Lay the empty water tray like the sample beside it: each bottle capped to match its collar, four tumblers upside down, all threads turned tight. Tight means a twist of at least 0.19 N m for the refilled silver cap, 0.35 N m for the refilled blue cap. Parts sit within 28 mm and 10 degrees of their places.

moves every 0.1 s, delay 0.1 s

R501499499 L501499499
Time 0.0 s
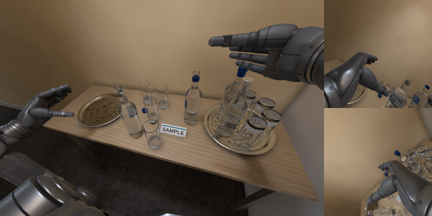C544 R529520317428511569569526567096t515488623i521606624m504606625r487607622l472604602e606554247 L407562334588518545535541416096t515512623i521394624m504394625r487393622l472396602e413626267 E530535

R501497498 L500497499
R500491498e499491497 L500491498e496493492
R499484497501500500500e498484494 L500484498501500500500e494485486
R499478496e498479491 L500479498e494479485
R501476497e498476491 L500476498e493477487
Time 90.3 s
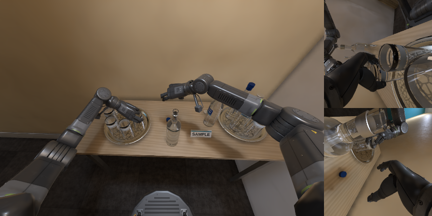C548 R513617376497582557400500496092t515493624i524600626m507600626r490540566l479539559e594575299 L460642362539583541426501568053t516489624i524421625m507420625r490457556l478458551e406603288 E500547

Lt501462491i498519497m500519495
Lt501487499i499506500m500507499
Lt502501500i500499500m499500500
Lt501501500i500499500m500499500
Lt500501500i500498500m500498500
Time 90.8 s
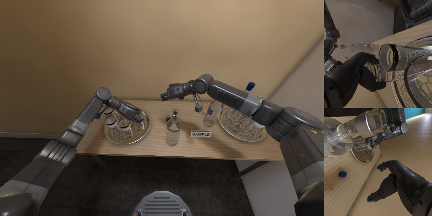C548 R513617376497582557400500496092t515493624i524600626m507600626r490540566l479539559e594575299 L460642362539583541426501568055t515491625i524420626m506419626r490457556l478458551e406603288 E500547

Lt500501500i500498500m500498500
Lt500504499i500495499m500495499r500501501l500501501
Lt500508499i500490499m500490499r500502504
Lt499510500i500486500m500486500r500501503l500501504
Lt499508500i500488500m500489500r500501507
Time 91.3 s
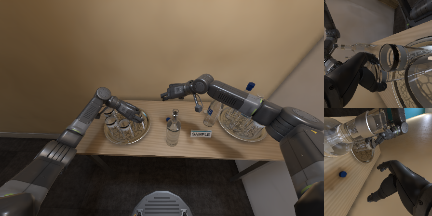C548 R513617376497582557400500496092t515493624i524600626m507600626r490540566l479539559e594575299 L460641362539583541426501568067t516496624i524414625m506413625r490458558l478459552e406603288 E500547

Li500495500m500495500l501501506
Lt500501500
Lm500501500r500500502l501501504
Lr500500502
hold
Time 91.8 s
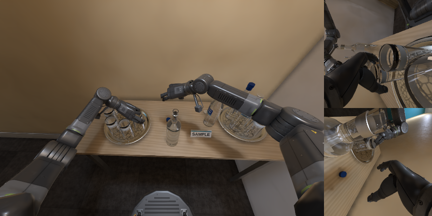C548 R513617376497582557400500496092t515493624i524600626m507600626r490540566l479539559e594576299 L460641362539583541426501568085t515503624i524403625m506403625r490460565l479461559e406603288 E500547

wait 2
L500497499
L500494499
L500485499
L500476498
L500469495
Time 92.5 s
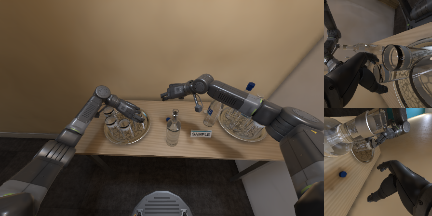C548 R513617376497582557400500496092t515493624i524600626m507600626r490540566l479539559e594575299 L460637362539583541426501568085t515503624i524403625m506404625r490460566l479461559e406603288 E500547

L501467489
L500467481
L500469474
L500477477
L500486484
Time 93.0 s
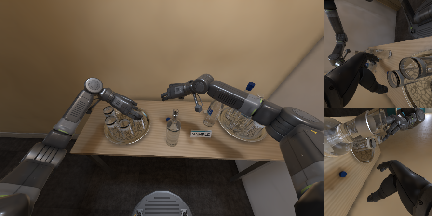C548 R513617376497582557400500496092t515493624i524600626m507600626r490540566l479539559e594576299 L460621353538583541426500568085t515503624i524403625m506404625r490460566l479461559e400601285 E500547

L501493492
L501497497
hold
hold
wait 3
L500500499
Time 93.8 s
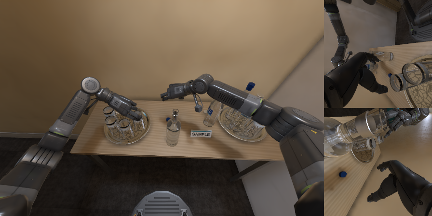C548 R513617376497582557400500496092t515493624i524600626m507600626r490540566l479539559e594576299 L460619350539583541426501568085t515503624i524403625m506404625r490460566l479461559e398601284 E500547

hold
hold
hold
Le493493501
Le486486502
Le484482502
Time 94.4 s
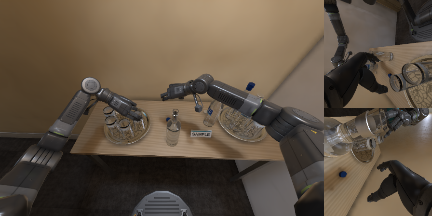C548 R513617376497582557400500496092t515493624i524600626m507600626r490540566l479539559e594575299 L460619350539583541426501568085t515503624i524403625m506404625r490460566l479461559e396600283 E500547

Le485481502
Le486480502
Le489483502
hold
hold
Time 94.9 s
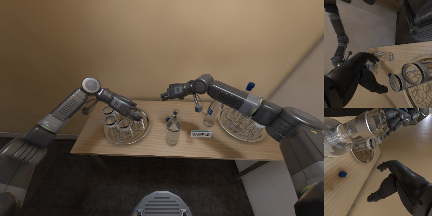C548 R513617376497582557400500496092t515493624i524600626m507600626r490540566l479539559e594576299 L460619351538583541426501568084t515503624i524403625m506404625r490460566l479461559e389591284 E500547

hold
B505499502
B517497505
B531494509
B540492512
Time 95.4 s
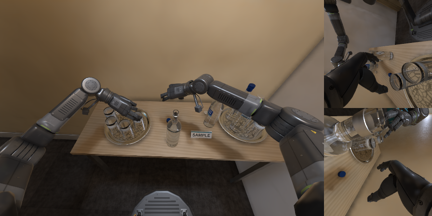C547 R513617377498582557400500496092t515493624i524600626m507600626r490540566l479539559e594576302 L460619351539582542426500568085t515503624i524403625m506404625r490460566l479461559e389590287 E500547

B542492513
B538493511
B527495508
B512497504
hold
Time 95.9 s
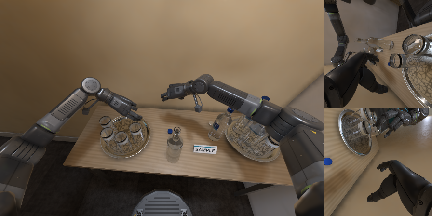C548 R512618375497583556400499496092t515493624i524600626m507600626r490540566l479539559e594575296 L460620349538583540426501568084t515503624i524403625m506404625r490460566l479461559e388590282 E500547

hold
hold
hold
hold
hold
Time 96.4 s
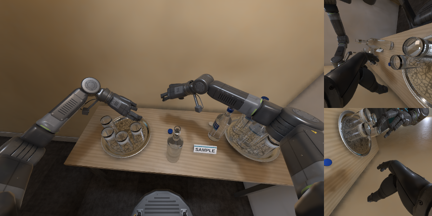C548 R513617377498582557400500496092t515493624i524600626m507600626r490540566l479539559e594576300 L460619351539582541426501568084t515503624i524403625m506404625r490460566l479461559e389590286 E500547

hold
hold
hold
hold
R500504496497500500500t500505500i500496500m500496500
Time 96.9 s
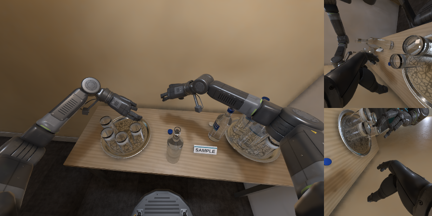C548 R513617376497582557400500496092t515493624i524600626m507600626r490540566l479539559e594576299 L460619350539583541426501568084t515503624i524403625m506404625r490460566l479461559e388590285 E500547

R499511491494500500500t500511500i500490500m500490500
R499521483489500499500t500512500i500489500m500489500
R499529477485500499500t500511500i500490500m500488500
R498536475482500499500t500510500i500490500m500489500
R498539476482500499500t500511500i499496500m500495499r500500499
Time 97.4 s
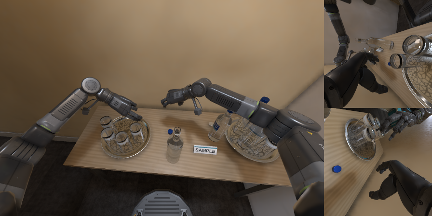C548 R512626369498590543400500496067t515506625i524588626m507588626r490540566l479539559e593578299 L460619350539583541426501568084t515503624i524403625m506404625r490460566l479461559e388590284 E500547

R498544479482500499500t499500500i500500499m500499500r500500501
R499547483483500499500t500501500i500497500m500498500
R498548485484500499500t501514498i500491499m499491499r500500499l500500499e478518502
R498545486485500499500t500501500i500498500m500498500r500501500l500500501e477516502
R499533490489500499500t500498500i500501500r500501500
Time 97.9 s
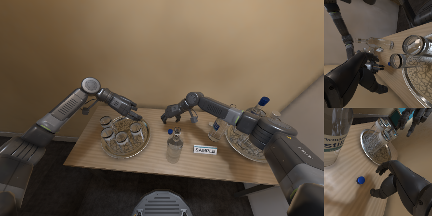C548 R511651358500599512400500496049t515515624i524580625m506580625r490540566l479539559e584588299 L460619351539583541426501568084t515503624i524403625m506404625r490460566l479461559e388590285 E500547

R500521493493500500500i500503500r500500501
R500509496
hold
hold
hold
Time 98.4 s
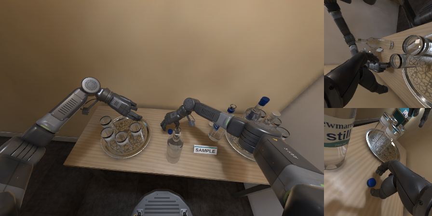C548 R510662354500600500400500496052t515513624i524580625m507580625r490540567l479539560e578592299 L460619350539583541426501568084t515503624i524403625m506404625r490460566l479461559e388590284 E500547

R501499500
hold
R500504499t500506500i500495500m500495500
R500513499
R501517499t500506500m500495500
R501515499t500504500i500496500m500495500
R501510500t500504500i500496500m500495500
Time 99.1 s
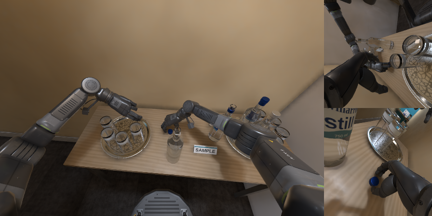C548 R511667355500600500400500496041t515519625i524576625m507575625r490540567l479539560e576594299 L460619350539583541426501568084t515503624i524403625m506404625r490460566l479461559e388590284 E500547

R500504499t500504500i500496500m500495500
R500500499t500504500i500496500m500495500
Rt500504500i500496500m500495500
Rt500505500i500496500m500495500
Rt500505500i500496500m500495500
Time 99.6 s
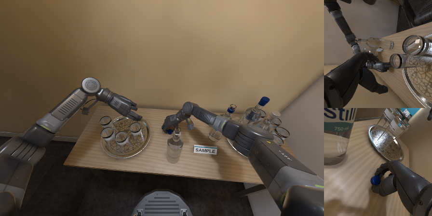C548 R510670355500600500400500496029t515525625i524569625m507567625r490540567l479539560e575596298 L460619350539583541426501568084t515503624i524403625m506404625r490460566l479461559e388590285 E500547

Rt499500500i500496501m500500499
Rt500510497i500497499m500496498r500500499l500500499
Rt501520494i499493498m499491496r500500497l500500497
Rt503524492i499492497m499489496
R501495499t502518495i499492498m499491497r500500497l501500497
R501488499i499491497m500491497r500500497l501501498
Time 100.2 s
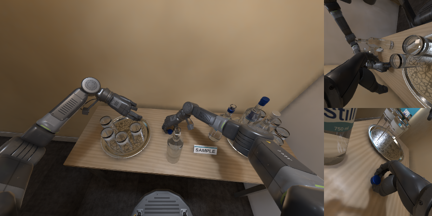C548 R510670355500600500400500496024t515528624i524568625m506566625r490540564l479540558e575596298 L460619350539583541426501568084t515503624i524403625m506404625r490460566l479461559e388590284 E500547

R500475499r500500497l501501498
R500461498r500500497l500500498e516481506
R501451496500499500500
R501449491500497500500t502518495i498491498r500501497l500500498
R500448486500495500500t502520495i498490498m500490497l500501498
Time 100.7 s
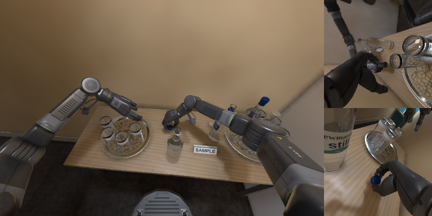C548 R510654354500600501400500496024t515527624i524568625m506565625r490540560l479540554e582588300 L460619350539583541426501568084t515503624i524403625m506404625r490460566l479461559e388590284 E500547

R500448483499494500500t502522493i498489497m500489496r500501497l500501498
R500449481499494500500t502525491i498487496m500488495l500501498
R500448480499494500500r500501498e514476502
R501449481500494500500m499488495l500501499e511475503
R501452482500494500500t502524492r499502499e508478503
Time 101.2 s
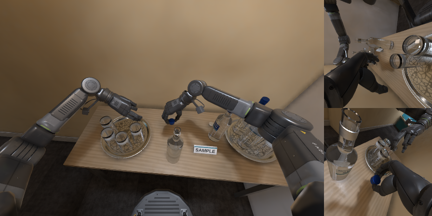C548 R510627345500600500401500486024t516528624i524568625m507565625r490541557l478541551e591577300 L460619350539583541426501568084t515503624i524403625m506404625r490460566l479461559e388590284 E500547

R500460484499495500500
R500471489499496500500
R500483494
hold
R501498498
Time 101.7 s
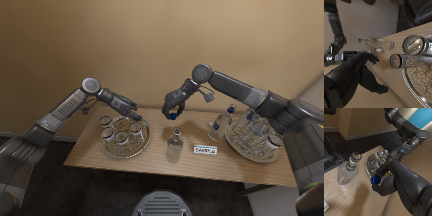C548 R510609339500600500402500478023t516528624i523568625m506565625r490543556l478542551e594569301 L460619351539583541426501568084t515503624i524403625m506404625r490460566l479461559e388590285 E500547

R501499499
hold
hold
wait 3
B500498496
B501494483
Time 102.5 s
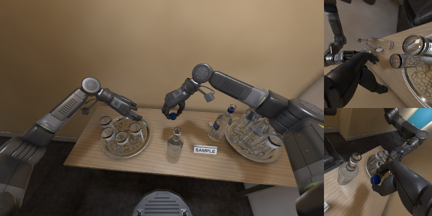C548 R510609339500600500402500478023t516528624i523568625m506565625r490543556l478542551e594569301 L460619351539583541426501568084t515503624i524403625m506404625r490460566l479461559e388590285 E500547

B501488466
R504500500 B501482450
B501477440
R503499499 B501475436
B501476438
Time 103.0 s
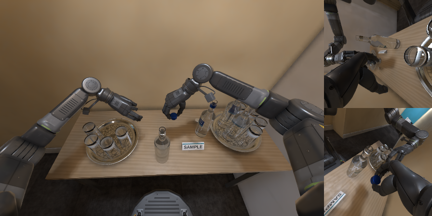C548 R511609339500600500402500478023t516528624i523568625m506565625r490543556l478542551e595569301 L460619351539583541426501568085t515503624i524403625m506404625r490460566l479461559e389590285 E500547

B501480446
B501485457
B500491473
hold
hold
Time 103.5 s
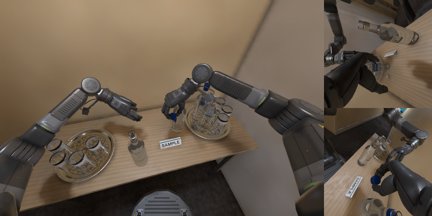C548 R510609339500600500402500478023t516528624i523568625m506565625r490543556l478542551e593569301 L459619350538583541426500568084t515503624i524403625m506404625r490460566l479461559e387590284 E500547

hold
hold
hold
hold
hold
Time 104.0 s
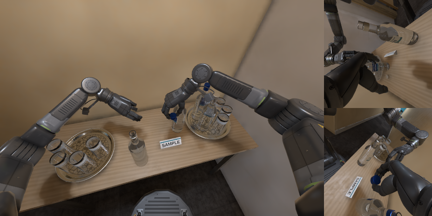C548 R510609339500600500402500478023t516528624i523568625m506565625r490543556l478542551e594569301 L460619351539583541426501568084t515503624i524403625m506404625r490460566l479461559e389590285 E500547

hold
hold
L502499500498498499500t500503500i500497500m500497500
L505499500496496498500i500496500m500496500
L509498501492493497500t500503500
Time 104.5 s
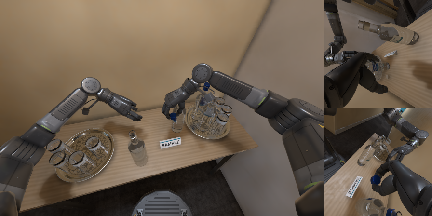C548 R510609339500600500402500478023t516528624i523568625m506565625r490543556l478542551e594569301 L460619351539583541426502567086t515504624i524402625m506403625r490460566l479461559e389590285 E500547

L512498502489491496500
L514498503487489495500
L514498502486488495500
L514499502486488495500
Rt501524492i498486496m500489496 L514499502487488495500
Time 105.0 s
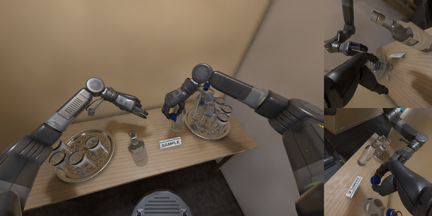C548 R510609339500600500402500478023t516528624i523568625m506565625r490543556l478542551e594569301 L466619352539587530416520551092t515507624i524399625m507400625r490460566l479461559e392592287 E500547

L514498503487488495500
L514498503486488494500
L514498503486488494500
L514499502486488495500
L514499502487488495500
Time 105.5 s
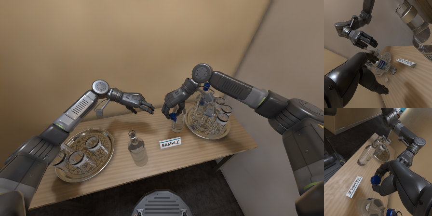C548 R510609339500600500402500478024t515528624i523568625m506565625r490543556l478542551e594569301 L474619353542589515411538523092t515507624i524399625m507400625r490460566l479461559e396595288 E500547

L514499502487487495500
L513499502487487495500
L513499502487488495500e503503500
L513499503486488494500e503502501
L513499503486488494500
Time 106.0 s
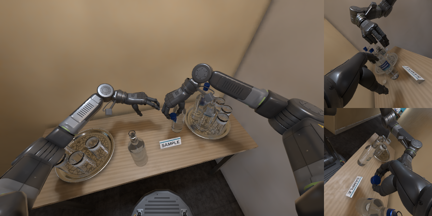C548 R510609339500600500402500478024t515528624i523568625m506565625r490543556l478542551e594569301 L481619354548588503413548492092t515507624i524399625m507400625r490460566l479461559e399598288 E500547

L512501503487488495500
L512502503487488495500
L510503504487488495500
L509504504486488495500
L508504504486488495500
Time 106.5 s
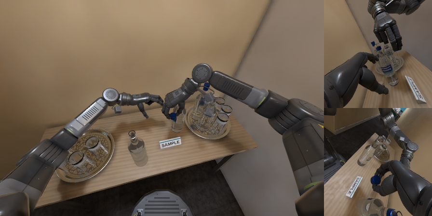C548 R510609339500600500402500478024t515528624i523568625m506565625r490543556l478542551e594569301 L488620356557582492423550460092t515507624i524399625m507400625r490460566l479461559e401600287 E500547

L509505504487488494500
L509505504487488494500
L509505504486488495500
L508504505486488495500
L508505505487488495500
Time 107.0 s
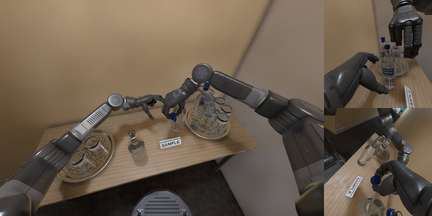C548 R510609339500600500402500478024t515528624i523568625m506565625r490543556l478542551e594569301 L493622359567573486440542432092t515507624i524399625m506400625r490460566l479461559e402603286 E500547

L508506504487488495500
L509505504486488495500
L509504504486488495500
L509504504487488495500e499496503
L508505504487488495500
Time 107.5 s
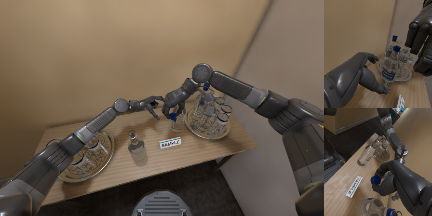C548 R510609339500600500402500478024t515528624i523568625m506565625r490543556l478542551e594569301 L498625361577562484461526412092t515507624i524399625m507400625r490460566l479461559e404604286 E500547

L508505504486487495500
L508505503486488495500
L508503503488489495500
L506502502491492496500
L504501501494495497500
